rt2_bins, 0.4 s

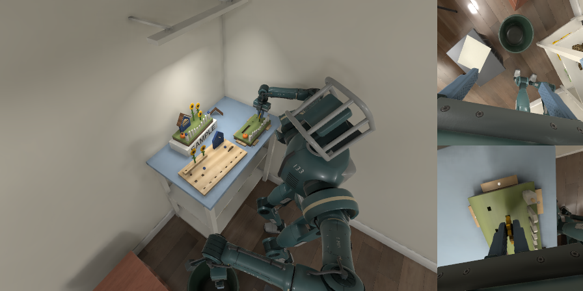R 109 -596 89, 1 0 -100, -74 67 0, 12. L 459 342 239, 0 0 -100, 0 -100 0, 110. Base. Camera 427 508 1060, 0 -66 -75, -100 7 -6

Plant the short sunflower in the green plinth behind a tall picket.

0 128 128 131 129 128 128 192 128 128 128 128 128 128 0 128 128 128
